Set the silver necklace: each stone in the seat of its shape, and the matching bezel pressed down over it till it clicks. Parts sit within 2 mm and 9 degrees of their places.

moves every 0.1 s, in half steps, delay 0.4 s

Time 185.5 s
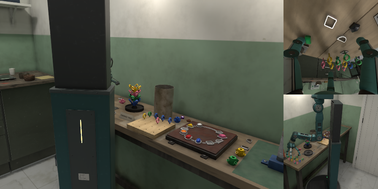C515 R432589578458591496447472420148t500416653i573542653m427542652e447541501

R505500504
R508500506
R503500500
R494500488
R490500483
R490498483
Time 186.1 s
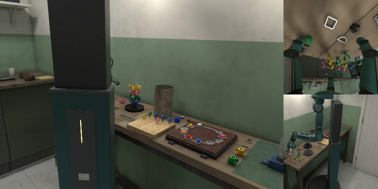C515 R432589579458591496447472420148t500416653i573542653m427542652e447541501

R490500483
R490500483
R489500485
R490500483
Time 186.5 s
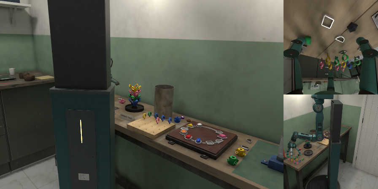C515 R431589576458591496447472420148t500416653i573542653m427542652e447541500

hold
hold
hold
R501500506
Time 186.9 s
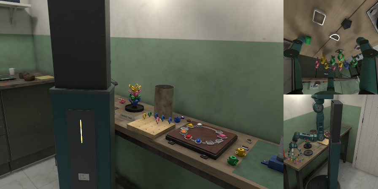C515 R429589573458591496447472420148t500416653i573542653m427542652e447541496

R501500508
R499500502
R496500492
R494500488
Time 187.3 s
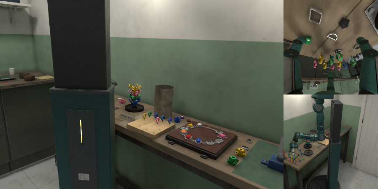C515 R429589572458591496447472420148t500416653i573542653m427542652e447541495

R495500489
R497500493
hold
hold
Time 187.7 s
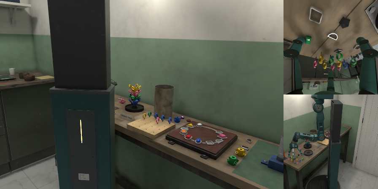C515 R428589572458591496448472420148t500416653i573542653m427542652e448541495

R500496500
R500490503
R500478503
R500470500
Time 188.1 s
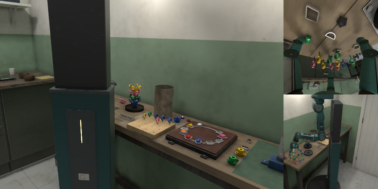C515 R428589571458591496447472420148t500416653i573542653m427542652e448540493

R500466500
R500464500
R500466500
R500470500498502499500t500503500i498499500m502499500
